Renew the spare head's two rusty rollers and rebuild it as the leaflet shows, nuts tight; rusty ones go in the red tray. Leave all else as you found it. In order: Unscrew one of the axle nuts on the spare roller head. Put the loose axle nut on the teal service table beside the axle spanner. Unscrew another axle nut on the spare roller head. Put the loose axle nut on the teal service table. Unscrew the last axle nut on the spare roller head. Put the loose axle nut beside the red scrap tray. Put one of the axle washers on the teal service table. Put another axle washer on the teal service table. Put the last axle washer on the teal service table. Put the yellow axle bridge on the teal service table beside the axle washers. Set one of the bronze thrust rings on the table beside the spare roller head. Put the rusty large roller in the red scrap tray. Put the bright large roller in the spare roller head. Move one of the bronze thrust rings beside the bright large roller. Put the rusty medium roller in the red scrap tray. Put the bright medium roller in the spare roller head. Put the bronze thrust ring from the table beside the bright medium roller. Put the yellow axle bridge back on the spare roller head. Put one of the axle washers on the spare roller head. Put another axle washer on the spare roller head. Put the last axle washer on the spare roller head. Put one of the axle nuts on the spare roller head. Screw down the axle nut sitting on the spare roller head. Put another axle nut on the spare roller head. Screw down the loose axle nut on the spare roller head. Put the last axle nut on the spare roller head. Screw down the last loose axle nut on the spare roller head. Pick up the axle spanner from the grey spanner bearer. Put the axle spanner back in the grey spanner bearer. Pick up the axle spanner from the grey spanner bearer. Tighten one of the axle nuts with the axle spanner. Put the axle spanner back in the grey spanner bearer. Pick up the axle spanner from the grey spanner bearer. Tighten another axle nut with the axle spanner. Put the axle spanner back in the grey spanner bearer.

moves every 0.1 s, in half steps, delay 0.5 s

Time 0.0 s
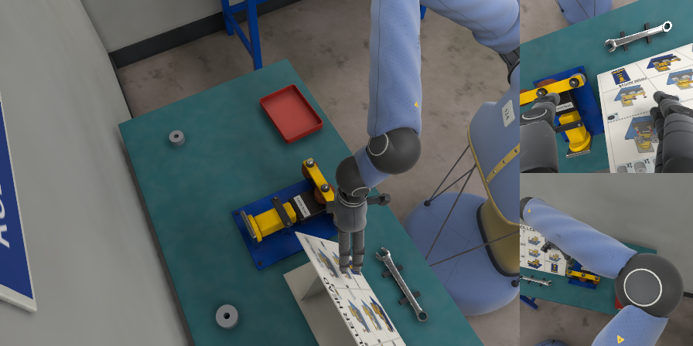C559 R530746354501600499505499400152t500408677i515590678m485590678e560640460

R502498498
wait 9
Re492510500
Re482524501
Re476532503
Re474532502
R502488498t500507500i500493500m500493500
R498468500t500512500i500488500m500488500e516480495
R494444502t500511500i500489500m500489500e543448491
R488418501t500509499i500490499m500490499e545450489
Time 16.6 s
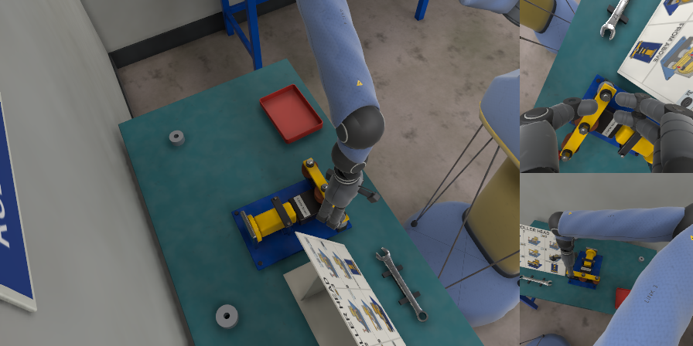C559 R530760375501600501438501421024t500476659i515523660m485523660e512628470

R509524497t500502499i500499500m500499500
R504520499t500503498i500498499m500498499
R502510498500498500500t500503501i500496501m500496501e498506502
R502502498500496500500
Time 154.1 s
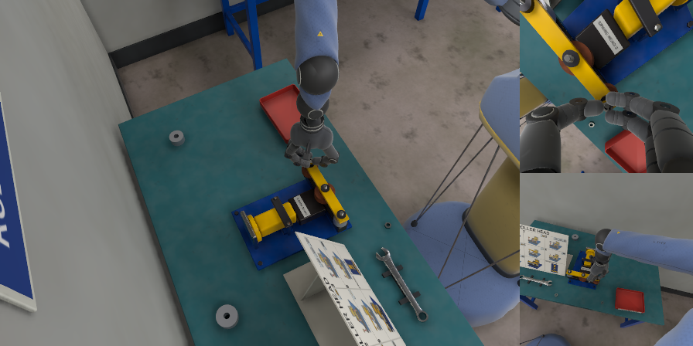C559 R513766416500600500403500526001t500485658i515508660m485509660e521628511

hold
R502494498500494500500
R502488498500490500500
R502484498
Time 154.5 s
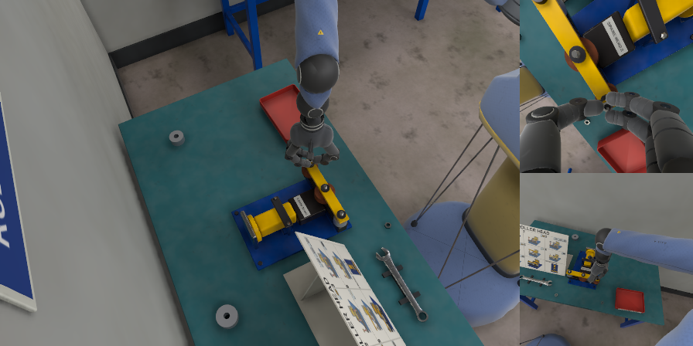C559 R513765416500600500401500516002t500484658i515508660m485509660e521627511

R502484500
R502488500
hold
hold
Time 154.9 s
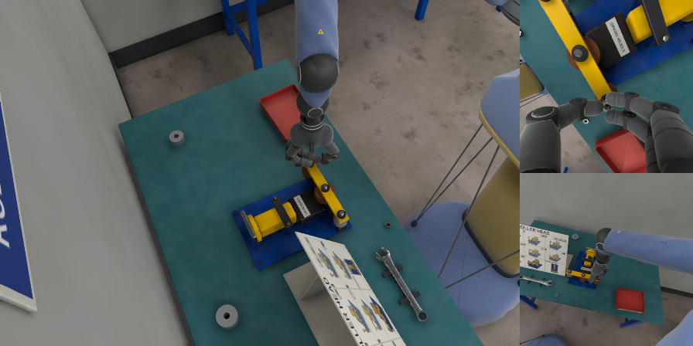C559 R513764416500600500401500512002t500484658i515508660m485509660e521627511

hold
R498492514500510500500
R489488529500526500500
R489490530500556500500
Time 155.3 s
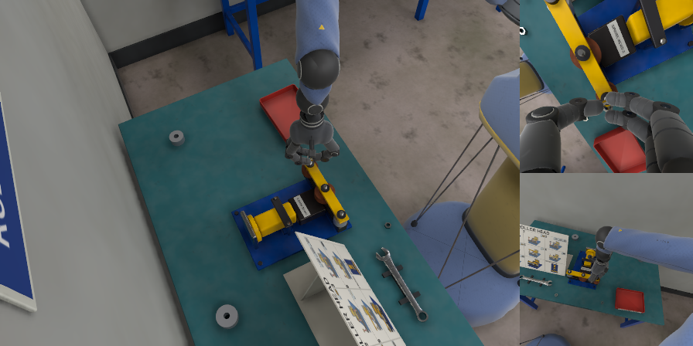C559 R513762416500600500401500511002t500484658i515508660m485509660e522626512

R490494525502582500500t500506497m500494497
R490498521502592500500t500507497i500494497e506514525
R491498519502594500500t500508496m500493496e506516525
R493496519502594502500i500493496e507518530
R493496519500594502500e509518530
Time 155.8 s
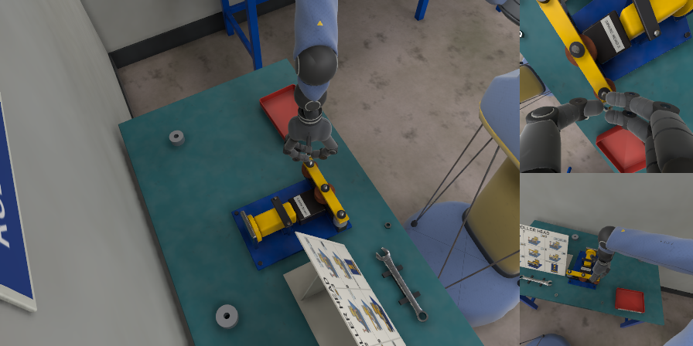C559 R511761420500600500403500526002t500484658i515508660m485509660e524627518

R492498521500594500500t500508496e508518526
R492500521500594500500e508518526
R493502519502594500500e506520525
R492502521502594500500e506522523
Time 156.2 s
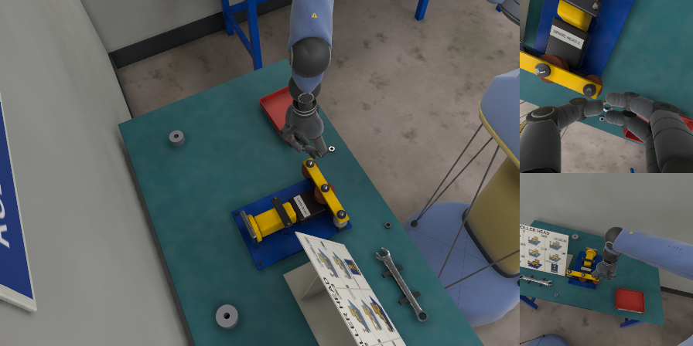C559 R509761425500600500444500583002t500485658i515508660m485509660e525631523

R492506521500594500500e508522524
R492512521500594500500e507528528
R492528523500590500500e504534523
R490550523502580500500e499540520
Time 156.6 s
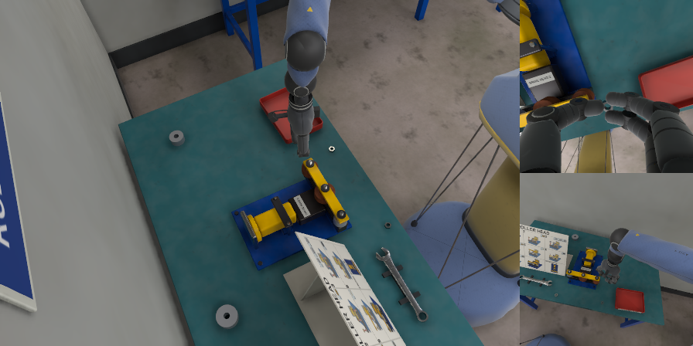C559 R506761430500600500513500599001t500485658i515508660m485509660e527634528

R493574519502550502500e492550509
R496592513e489550504
R498594510e488552500
R499582508e490550500
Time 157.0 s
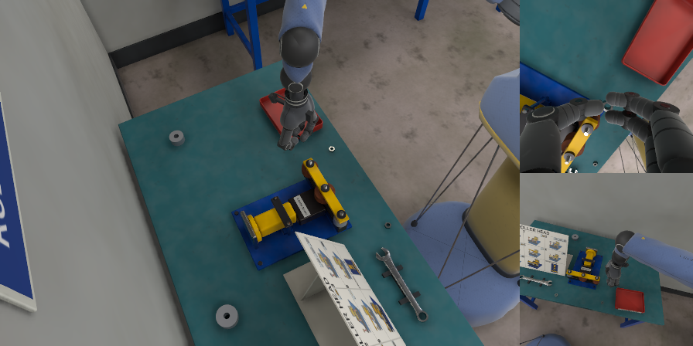C559 R504764435501600500575500566001t500485658i515508660m485509660e528639533

R501562506e496550510
R504538503e500550512
R504516499t500507497i500494497e502534513
R503502496498500500500t500505497i500495497m500495497e503512507
